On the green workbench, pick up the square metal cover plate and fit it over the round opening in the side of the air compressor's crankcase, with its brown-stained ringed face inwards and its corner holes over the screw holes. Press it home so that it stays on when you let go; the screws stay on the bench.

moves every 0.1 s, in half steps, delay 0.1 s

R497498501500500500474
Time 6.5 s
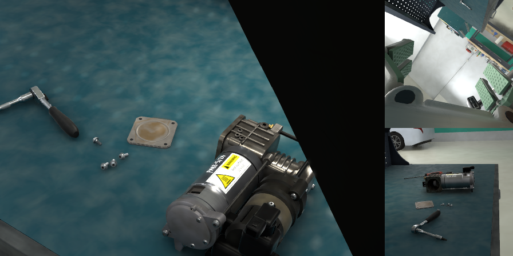C537 R515567303450508586420535450112

R488500515499494496500
R474506537497482490500
R460512564492462480500
R450518584490444469500
R448522596492432463500
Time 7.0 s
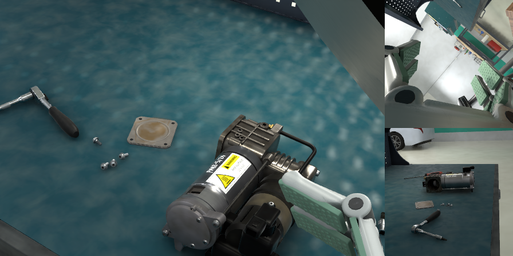C537 R509569312436516575435540436088

R449524599495426462500
R454524596497426463500
R458526593499426463500
R460528592500426464500
R462528593503424467500
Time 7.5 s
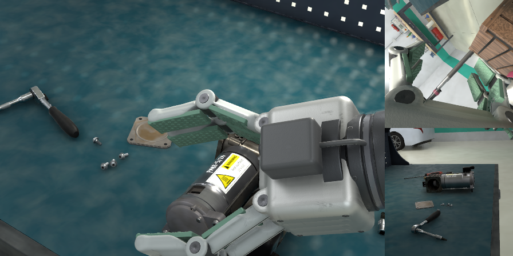C537 R498576336413544522503548412086

R465528591505424470500
R467528590504424472500
R467530590506424472500
R468530588505422474500
R470532589504422476500
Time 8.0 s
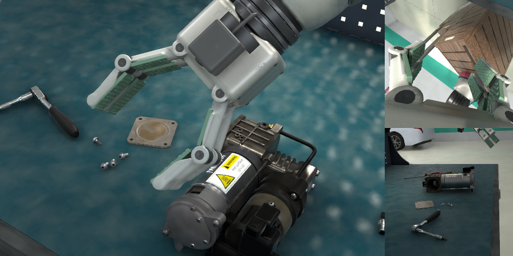C537 R489584361432566468569541440086

R473532590504422476500
R476532589506420479500
R476532589504420478500
R476534589503420480500
R477536592501420479500
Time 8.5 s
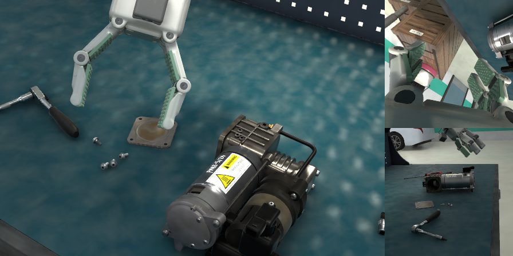C537 R483592385483577438597525503086

R482538591499420478500
R481540593500418477500
R483542594498418476500
R485542594498420476500
R490548597496420475500
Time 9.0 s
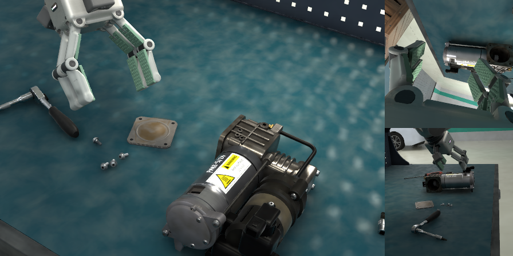C537 R478603410541574446574508567086

R492550597495420473500
R499558597497426473500
R507564596498438476500
R518564579500460483500
R524554558501480492500
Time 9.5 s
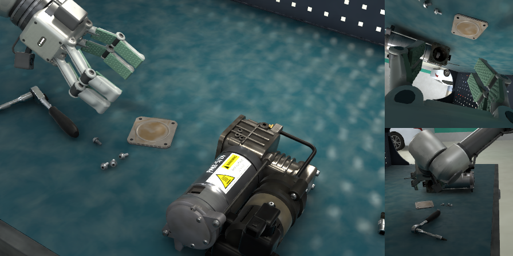C537 R476617435579559481523501597086

R523532530
R517514511
hold
hold
hold
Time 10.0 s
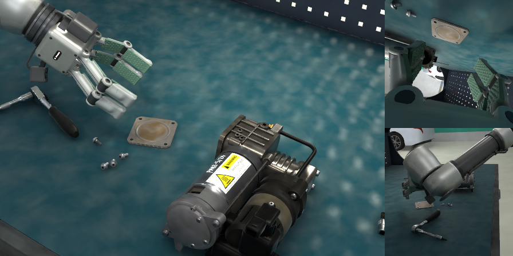C537 R479623441581557486518500598086

hold
R499496496
R501494492
hold
hold
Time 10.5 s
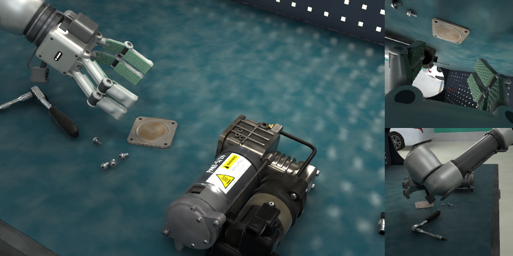C537 R480623440581557486518500598086

hold
R502512488
R507528481
R511542481
R514546486
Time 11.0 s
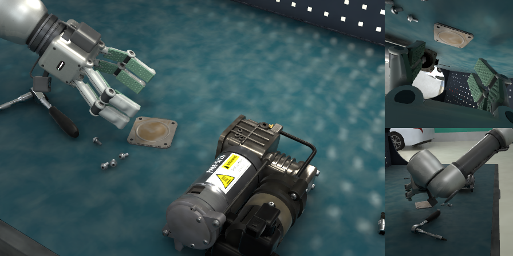C537 R481627438581557485518500598086

R512540490
R509528493
R504512495
R501502498
hold
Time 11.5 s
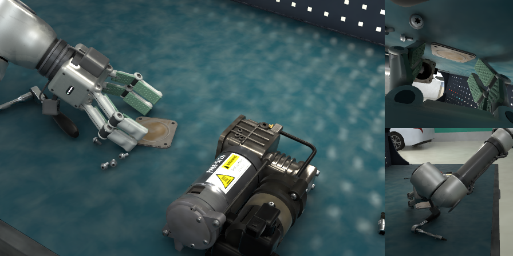C537 R484635437581557485518500598086

R499496497500500500475
hold
hold
hold
hold
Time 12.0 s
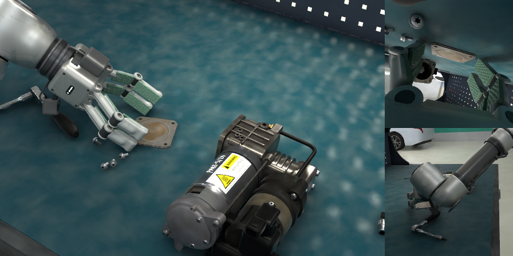C537 R484635437581557485518500598082

hold
hold
hold
R501480496500498506500
R500460494498496516500
R502446490500492540500
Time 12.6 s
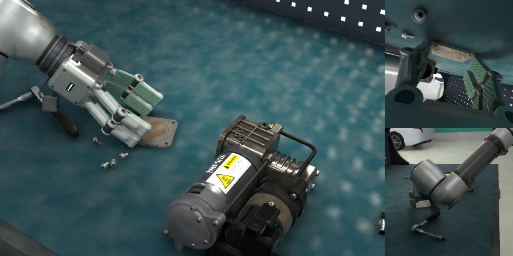C537 R484633437579560486517501599070

R503448486500488564500
R504456482499486578500
R502468482498486580500
R500480483500486583500
R499486485500484583500
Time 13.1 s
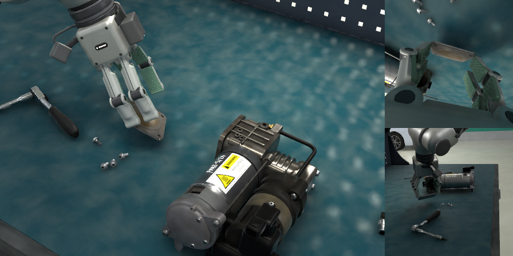C537 R484624433535593492503507600070

R496494488500484583500
R493502489500484581500
R493512489500486577500
R493520491499488566500
R494526494500492540500
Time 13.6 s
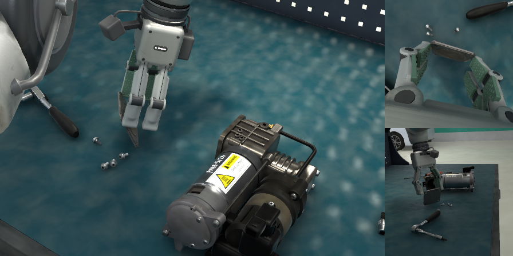C537 R483625431470595494486502599070

R498524495500496517500
hold
R501508496
R499508496
hold
R501508496499500496500
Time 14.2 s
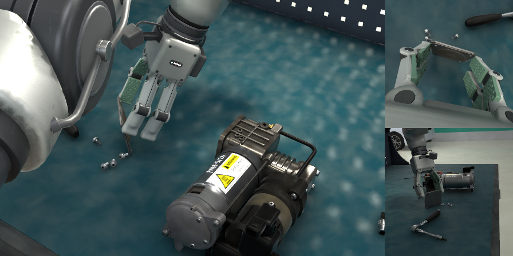C537 R483627431457590493483500599070

R511500500500500487500
R521494501502500477500
R526492503505500468500
R526494503507500464500
R525496503507500462500
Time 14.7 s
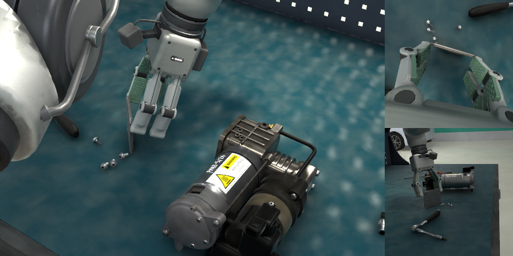C537 R487627431469595495483500599070

R522500504506498460500
R518504502506500460500
R515506501506500460500
R511510500506500460500
R508512501506498460500
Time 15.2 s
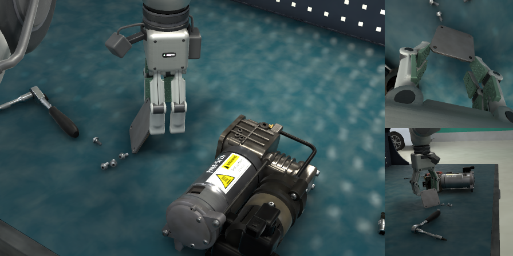C537 R493627432501600501484500599071

R504516499506498462500
R503516499506498462500
R503514499506500460500
R500512500506500460500
R498514499507500462500
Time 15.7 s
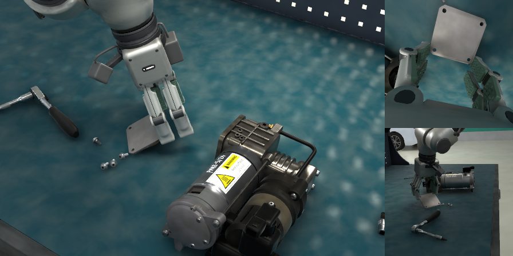C537 R495630433530595505483500599071

R494514498507498462500
R492514497507498464500
R492512499507500469515
R496508499505500481500
hold
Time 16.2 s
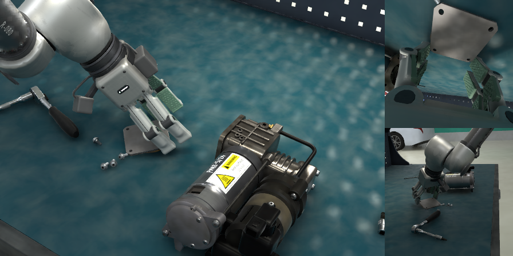C537 R495634433560579510483500599070

hold
hold
hold
R496492499
R487476506
R477460511504506506500
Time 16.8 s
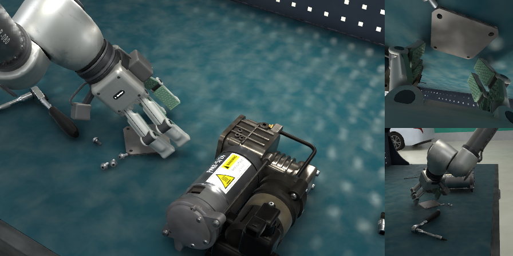C537 R494635433563577511483500599086

R477460511517522523500
R483470505530540541500
R489478500537550552500
R488484498537552556500
R489490496539552557500
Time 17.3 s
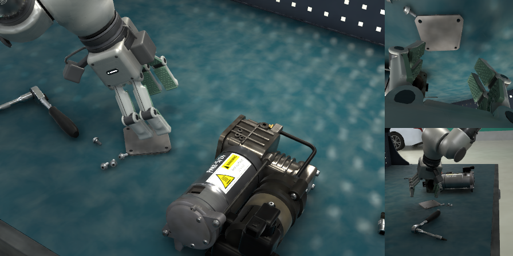C537 R490628435542590513514479597086

R489496494539552557500
R488498491539552557500
R488500491539552557500
R488502491537552556500
R490502492536550554500
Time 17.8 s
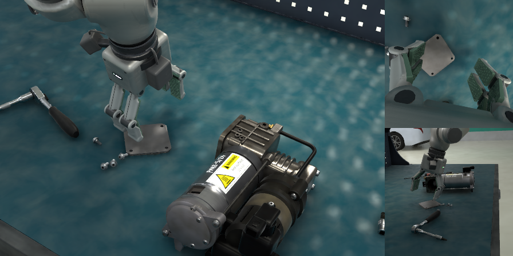C537 R487628434507593535567470567086

R493504491533546548500
R497504490531540543500
R497506490526534539500
R500506489522530534500
R502504488519526530500
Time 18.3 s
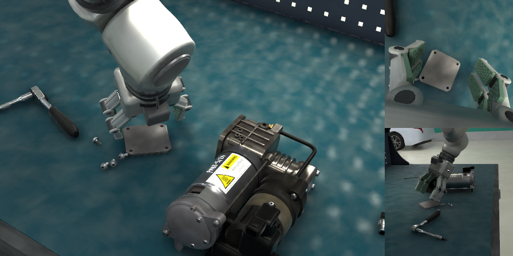C537 R486629433491579560595488530086

R506504489518522528500
R506500494513512517500
hold
hold
hold
